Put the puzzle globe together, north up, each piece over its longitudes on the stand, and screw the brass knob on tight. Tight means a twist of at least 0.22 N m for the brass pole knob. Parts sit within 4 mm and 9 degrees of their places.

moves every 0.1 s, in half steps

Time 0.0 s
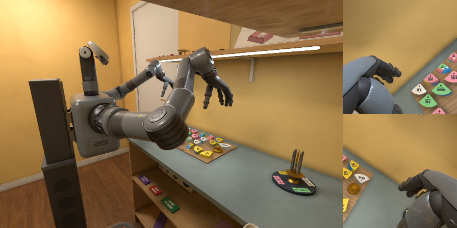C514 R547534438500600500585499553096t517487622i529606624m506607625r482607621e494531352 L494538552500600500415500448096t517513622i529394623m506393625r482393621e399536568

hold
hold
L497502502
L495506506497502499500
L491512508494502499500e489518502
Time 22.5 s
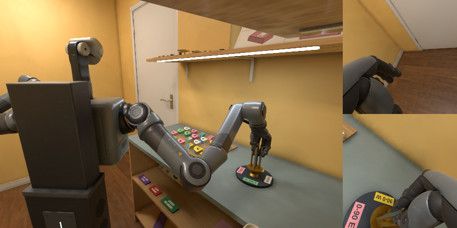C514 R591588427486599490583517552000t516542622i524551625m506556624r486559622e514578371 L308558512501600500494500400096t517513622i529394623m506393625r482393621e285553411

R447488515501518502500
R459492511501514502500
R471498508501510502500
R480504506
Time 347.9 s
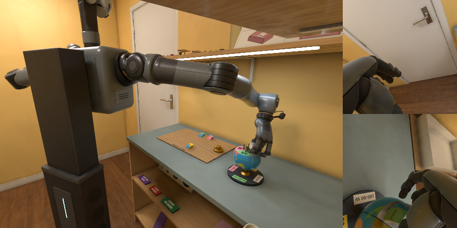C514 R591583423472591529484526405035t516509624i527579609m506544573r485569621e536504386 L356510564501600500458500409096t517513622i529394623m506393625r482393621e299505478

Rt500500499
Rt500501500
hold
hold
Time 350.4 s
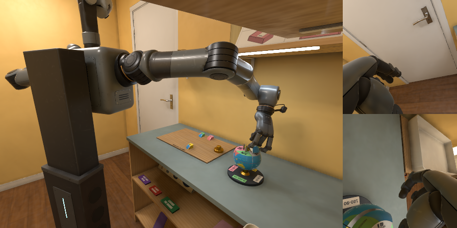C514 R586574416472591529484526405043t515502624i527579609m506544574r486568621e533491379 L356510564501600500458500409096t517513622i529394623m506393625r482393621e299505478

R503506493t500499500
R503506491t500499500
R503508493t500499500
R501510497t500499500
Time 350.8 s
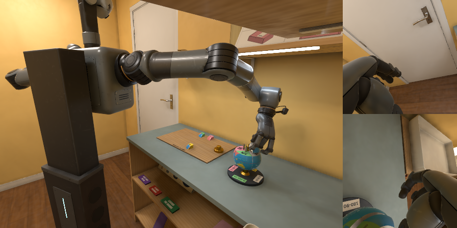C514 R587576415471591529484526405043t515501624i527579609m506544574r486568621e533492379 L356510564501600500458500409096t517513622i529394623m506393625r482393621e299505478

R500512500t500499500
R500512500t500499500
R500510500t500499500
R500508500
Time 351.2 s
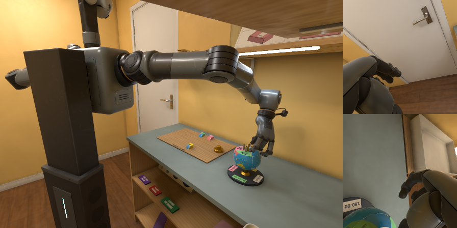C514 R587578415471591529484526405044t515500624i527579609m506544574r486568621e533493379 L356510564501600500458500409096t517513622i529394623m506393625r482393621e299505478

R500506500t500499500
hold
Rt500499500
hold
Rt500499500
R500492500
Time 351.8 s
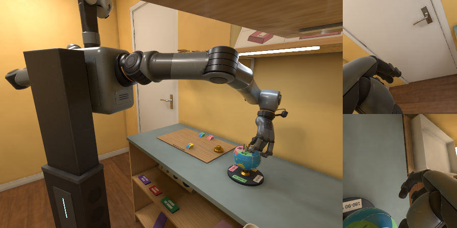C514 R587578415472591529484526405045t515499624i527579609m506544574r486568621e533494379 L356510564501600500458500409096t517513622i529394623m506393625r482393621e299505478

R500484500
R502478506
R505478514
R511484526
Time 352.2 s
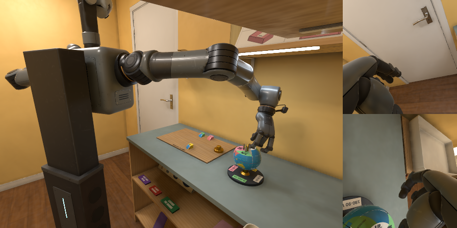C514 R588574417472591529484526405046t515499624i527579609m506544574r486568621e533492380 L356510564501600500458500409096t517513622i529394623m506393625r482393621e299505478

R517494535
R515498533
R510500525
R504500512
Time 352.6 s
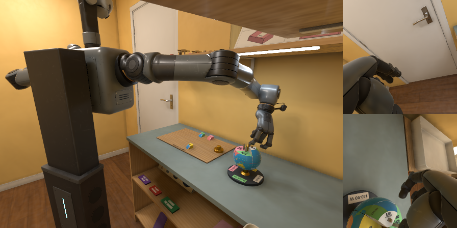C514 R590574423471591529484526405046t515499624i527579609m506544574r486568621e536495384 L356510564501600500458500409096t517513622i529394623m506393625r482393621e299505478

hold
hold
R500500500
hold
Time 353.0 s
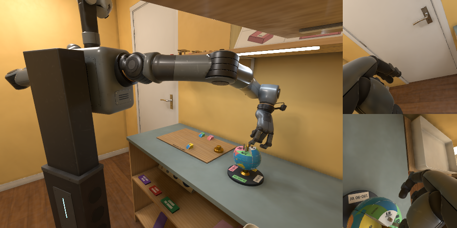C514 R590573423472591529484526405046t515499624i527579609m506544574r486568621e536496385 L356510564501600500458500409096t517513622i529394623m506393625r482393621e299505478

Rt501507500
R499498506500496500500t502511500
R496494512500488500500t502510500
R493492529500474500500t501508500
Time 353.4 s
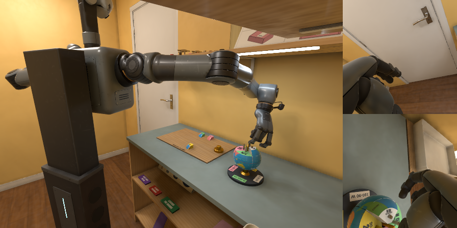C514 R590573425470591527491525404035t516509624i527579609m506544574r486568621e536496385 L356510564501600500458500409096t517513622i529394623m506393625r482393621e299505478

R491492550500460500500
R487494570499444498500
R481496586501432497500
R479498592501426497500
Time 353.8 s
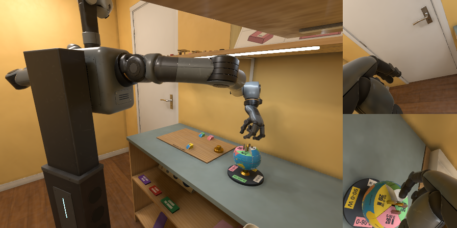C514 R586572441462592511535525410032t517513624i527579609m506544574r486568621e538498389 L356510564501600500458500409096t517513622i529394623m506393625r482393621e299505478

R478500595501424497500
R478506595502422499500
R478512595502422499500
R477520594503422498500
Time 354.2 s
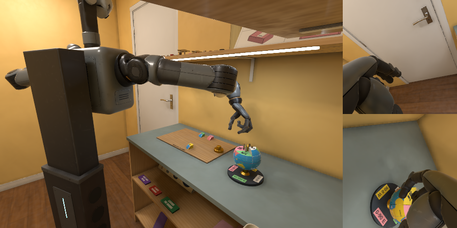C514 R581573461464592487580524445032t517513624i527579609m506544574r486568621e540505398 L356510564501600500458500409096t517513622i529394623m506393625r482393621e299505478

R475526595503422498500
R474530593503424498500e502524535
R474534593504424499500
R473534591504422499500
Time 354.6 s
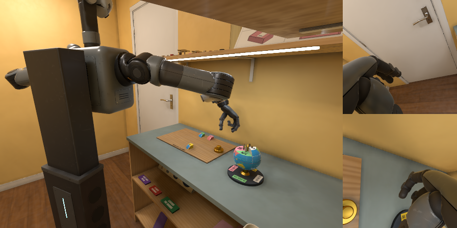C514 R576580482478593471597524501032t517513624i527579609m506544574r486568621e541511406 L356510564501600500458500409096t517513622i529394623m506393625r482393621e299505478

R473534591504422499500
R475534590504424499500
R475536590506424501500
R475536587506422501500
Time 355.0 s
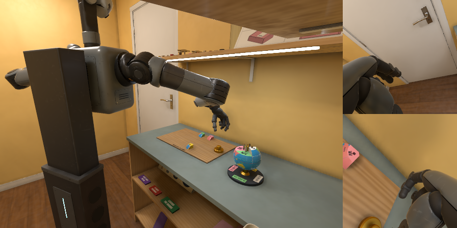C514 R570587502498594465580523556032t517513624i527579609m506544574r486568621e540517415 L356510564501600500458500409096t517513622i529394623m506393625r482393621e299505478

R475534587504422502500
R474534586504424502500e495512542
R475534587506424501500
R477536586504422502500
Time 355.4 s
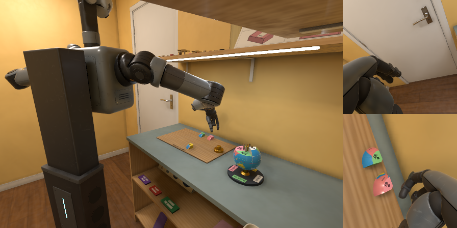C514 R565594522517594471534522591032t517513624i527579609m506544574r486568621e538521425 L356510564501600500458500409096t517513622i529394623m506393625r482393621e299505478

R477536586504422502500
R479534585505424504500
R479534582503424505500
R482530576502430503500
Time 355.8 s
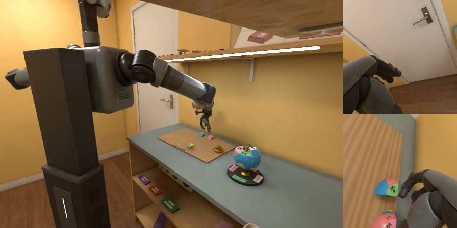C514 R560601541528595486477521595032t517513624i527579609m506544574r486568621e534523441 L356510564501600500458500409096t517513622i529394623m506393625r482393621e299505478

R483524567503440501500
R487518548503456501500
R492510530501472502500
R497504514500486500500
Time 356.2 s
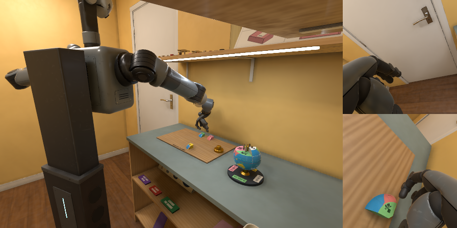C514 R558604551530595495450520584032t517513624i527579609m506544574r486568621e525524457 L356510564501600500458500409096t517513622i529394623m506393625r482393621e299505478

R499502503
hold
hold
Rt500502500
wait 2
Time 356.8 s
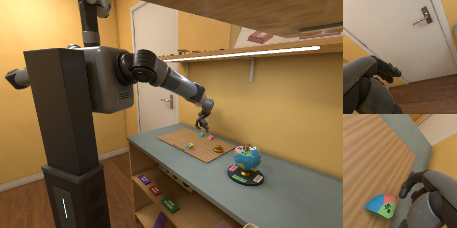C514 R558605551531595495450520584030t517514624i527579609m506544574r486568621e525524458 L356510564501600500458500409096t517513622i529394623m506393625r482393621e299505478

hold
hold
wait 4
R488508501
R478518500
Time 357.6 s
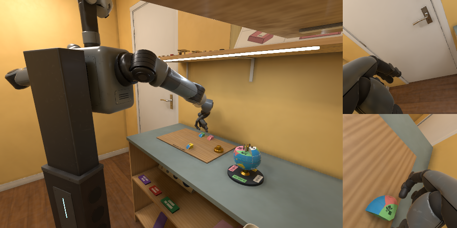C514 R556606551530595495450520584030t517515624i527579609m506544574r486568621e525524458 L356510564501600500458500409096t517513622i529394623m506393625r482393621e299505478

R477528499498500501500
R483534500
R488534501
R493526500
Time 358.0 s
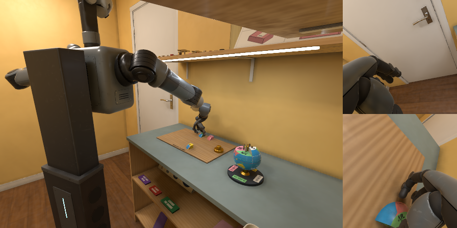C514 R553613551530595495450521584030t517515624i527579609m506544574r486568621e521527459 L356510564501600500458500409096t517513622i529394623m506393625r482393621e299505478

R490514500500494500500
R484504499500488500500
R479500498500480500500
R476500497500474500500
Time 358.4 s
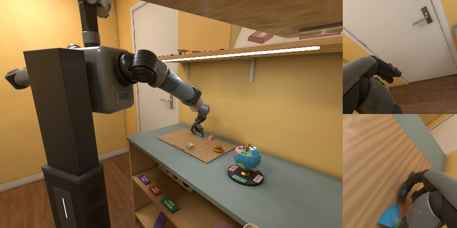C514 R549614551531595498440521578030t517515624i527579609m506544574r486568621e521528459 L356510564501600500458500409096t517513622i529394623m506393625r482393621e299505478

R468500500501482502500
R458500502
R455498502500498500500e514500481
R452498501
